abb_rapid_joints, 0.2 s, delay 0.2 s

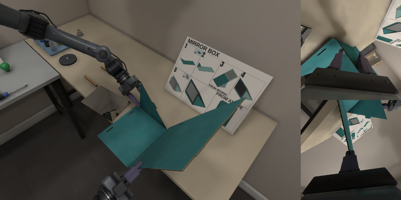R joints -24 39 -52 98 55 22 58, 323 -211 137, 98 21 0, -19 86 48, 2. L joints 36 35 -70 71 -29 14 -22, 511 79 70, 24 -78 -58, 73 -25 64, 46. Torso joints 577. Base. Camera 216 -435 776, 36 54 -76, 83 -55 0
T_ROB_R: MoveAbsJ [-24.3,38.6,-52.4,98.0,54.8,22.2,58.5], vmax, fine, tool0;
T_ROB_R: g_MoveTo 1.9;
T_ROB_L: MoveAbsJ [36.3,34.9,-70.1,70.6,-29.2,14.1,-21.7], vmax, fine, tool0;
T_ROB_L: g_MoveTo 46.0;
Set_torso [576.9];
Set_base [0.0,0.0,0.0];

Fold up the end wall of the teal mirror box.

T_ROB_R: MoveAbsJ [-23.7,37.8,-54.9,100.3,55.8,20.6,46.8], vmax, fine, tool0;
T_ROB_R: g_MoveTo 0.1;
T_ROB_L: MoveAbsJ [36.3,35.4,-71.0,71.7,-28.1,13.8,-24.9], vmax, fine, tool0;
Set_base [0.0,0.1,0.0];
